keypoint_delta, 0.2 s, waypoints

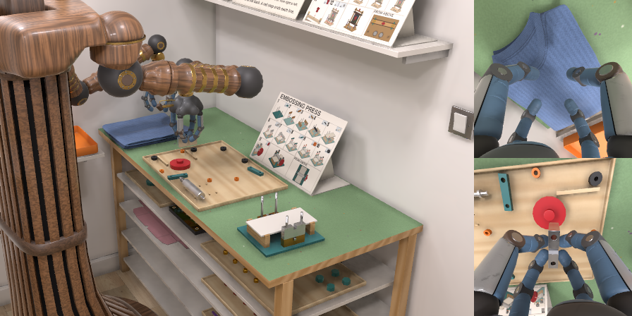R -191 906 2270, 0 100 1, 34 -1 94, 23, tips 0 -21 178, 22 2 178, 2 21 177, -20 -2 177. L -340 894 2620, 0 100 0, 63 0 -78, 70, tips 0 45 179, 45 0 179, 0 -45 179, -45 0 179. Base. Camera 1030, 0 40 92, 100 -1 0

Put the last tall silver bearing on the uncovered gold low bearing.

R532492450504499512494500484t500510495i486492492m495485492r514506493 L500500500497500503503500496t500500500i500500500m500500500r500500500 B500500500
